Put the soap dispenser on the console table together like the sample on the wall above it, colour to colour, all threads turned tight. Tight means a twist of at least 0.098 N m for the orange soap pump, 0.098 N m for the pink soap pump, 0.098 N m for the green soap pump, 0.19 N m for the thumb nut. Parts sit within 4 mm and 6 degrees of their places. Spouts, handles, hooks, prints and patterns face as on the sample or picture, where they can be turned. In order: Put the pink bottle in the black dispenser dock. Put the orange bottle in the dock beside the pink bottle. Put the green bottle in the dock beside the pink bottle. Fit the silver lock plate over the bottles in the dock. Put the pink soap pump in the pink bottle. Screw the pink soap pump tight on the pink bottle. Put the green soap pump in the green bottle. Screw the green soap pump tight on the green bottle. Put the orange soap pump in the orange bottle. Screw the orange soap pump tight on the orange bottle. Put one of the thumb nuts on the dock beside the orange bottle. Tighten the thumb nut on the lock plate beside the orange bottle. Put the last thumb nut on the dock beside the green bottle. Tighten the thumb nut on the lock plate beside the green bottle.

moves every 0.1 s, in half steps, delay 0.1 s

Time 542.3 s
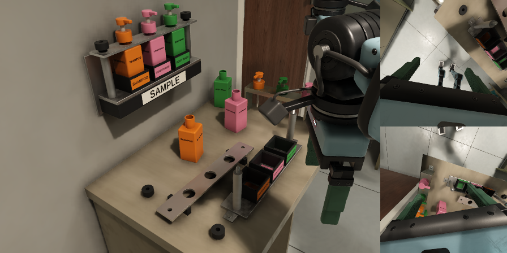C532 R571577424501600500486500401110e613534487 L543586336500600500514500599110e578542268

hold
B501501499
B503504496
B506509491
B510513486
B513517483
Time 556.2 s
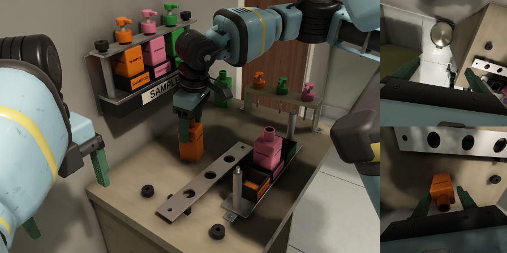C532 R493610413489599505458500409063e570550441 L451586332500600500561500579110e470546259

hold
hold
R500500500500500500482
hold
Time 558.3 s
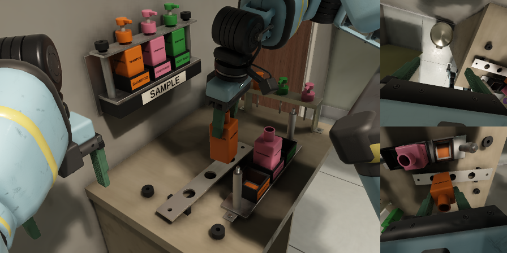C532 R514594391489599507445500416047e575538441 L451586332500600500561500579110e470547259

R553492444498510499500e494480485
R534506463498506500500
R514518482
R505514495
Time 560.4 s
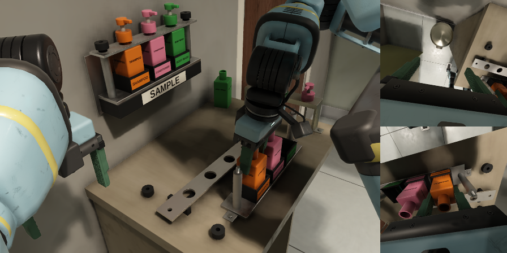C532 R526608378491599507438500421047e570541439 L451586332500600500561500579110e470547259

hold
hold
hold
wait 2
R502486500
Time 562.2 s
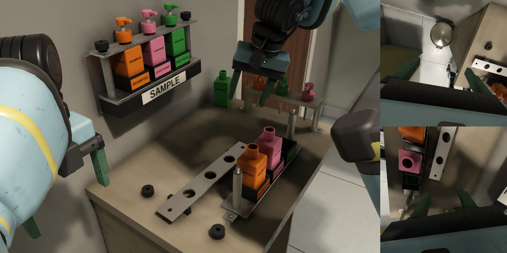C532 R527590417476596511406474523063e601535455 L451586332500600500561500579110e470546259

R499508607479584523500e565528522
R497508610477584524500
R497506610475584524500
R499506607473582525500
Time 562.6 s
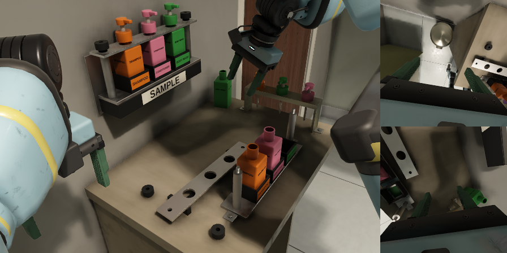C532 R527592441467593513445469578063e616541460 L451586332500600500561500579110e470546259

R497506608473580525500
R497508608471578525500e534518504
R497508601471576525500
R498508589473564523500
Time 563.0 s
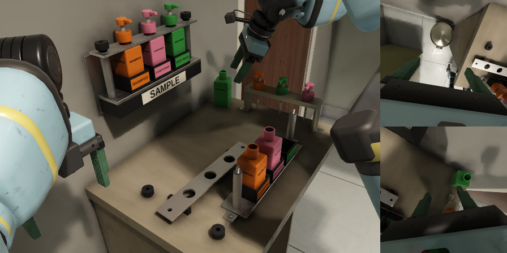C532 R527594465459590516505485599063e625547462 L451586332500600500561500579110e470546259

R496510571477548518500
R492514545488530511500
R491518521495514505500
R493512506
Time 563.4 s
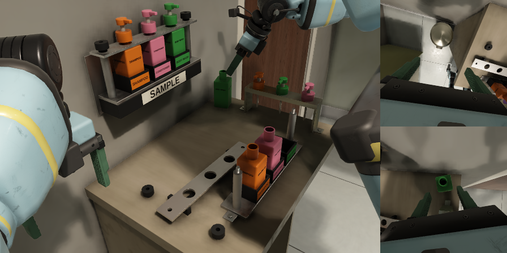C532 R526596478454587518537500593063e628551462 L451586332500600500561500579110e470546259

hold
hold
R500500500
R498502500
R495508503
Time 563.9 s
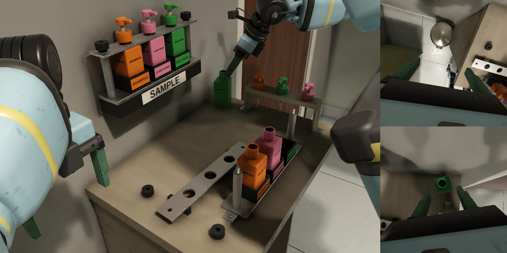C532 R525597479454587518538501593063e627551462 L451586332500600500561500579110e470546259

R491516504
R487528505
R481536507
R480538509
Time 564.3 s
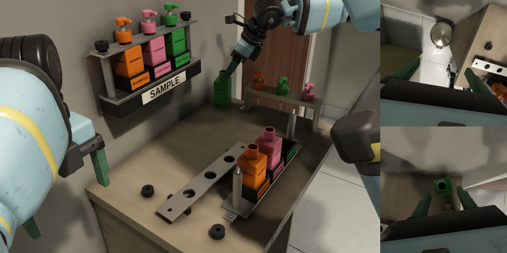C532 R523602480454587518538501593063e625553463 L451586332500600500561500579110e470546259

R480536509
R485528506
R489520505
R494510501
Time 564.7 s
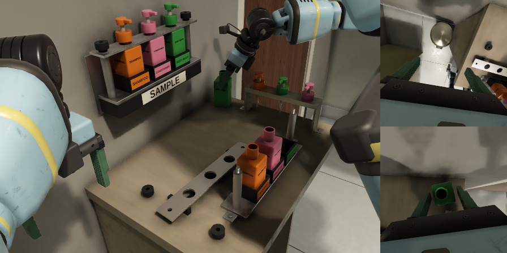C532 R519609481454587518538501593063e621555463 L451586332500600500561500579110e470546259

R498504500
hold
R500500500502500500482
hold
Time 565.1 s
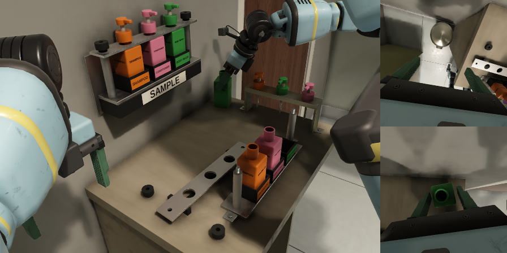C532 R519610481454587518538500593062e620556463 L451586332500600500561500579110e470546259

R500500500500500500500
R500500500500500500496
Re502494500
hold
hold
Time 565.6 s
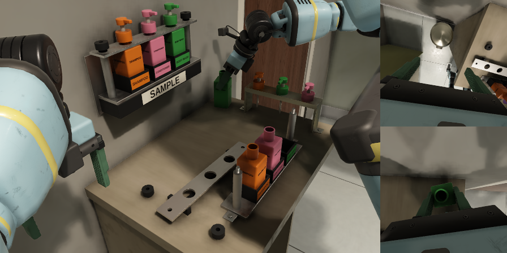C532 R519610481454587519538500593047e620555463 L451586332500600500561500579110e470546259

hold
R500488500
R500472500
R501446498500498500500
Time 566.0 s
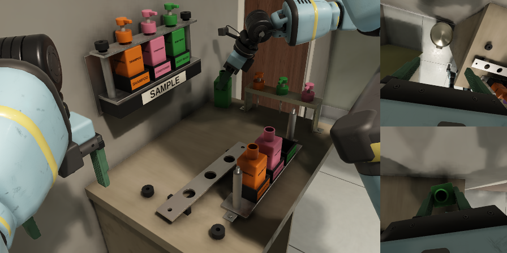C532 R519609481455587519538500593047e620555463 L451586332500600500561500579110e470546259

R504428491500496498500
R512418471499486496500
R522422445501474494500e518466496
R531442423500462490500e524472496
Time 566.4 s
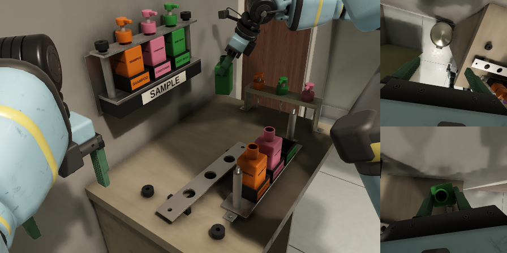C532 R520595478455588516533500594047e621550462 L451586332500600500561500579110e470546259

R538464407500454490500e526484498
R540478400498450490500e524490498
R542484398498448492500
R542484398497448495500
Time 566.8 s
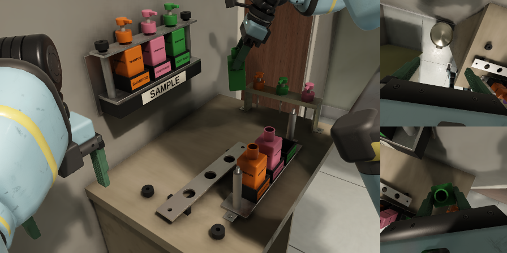C532 R527585459458591502501498600047e626546461 L451586332500600500561500579110e470546259

R541484396497448497500
R541482396496448499500
R541484396494448501500
R541484396493446504500e510500500
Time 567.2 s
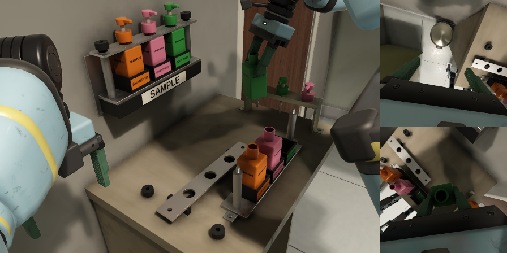C532 R536581437462591485463500593047e630546461 L451586332500600500561500579110e470546259

R540488398493448506500e508494498
R539508403494452510500
R535534412494456510500
R523558441493470506500
